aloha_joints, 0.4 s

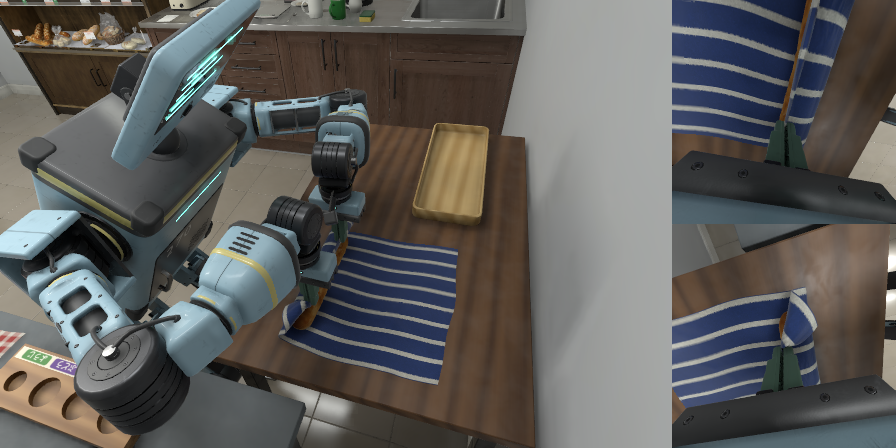R joints 132 30 -93 112 -80 89 -8, 448 -91 69, 0 0 -100, -100 1 0, 2. L joints 120 28 -79 111 93 -101 -8, 448 88 68, 0 1 -100, -100 2 0, 2. Torso joints 348. Base. Camera 699 -502 705, -29 67 -68, 94 33 -8
[2.096, 0.489, -1.374, 1.933, 1.625, -1.762, -0.138, 0.02, 2.310, 0.517, -1.618, 1.947, -1.399, 1.558, -0.135, 0.02, 0.348, 0.000, 0.000, 0.000]

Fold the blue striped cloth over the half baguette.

[2.080, 0.476, -1.386, 1.860, 1.590, -1.751, -0.203, 0.21, 2.286, 0.501, -1.629, 1.874, -1.427, 1.552, -0.193, 0.21, 0.348, 0.000, 0.000, 0.000]
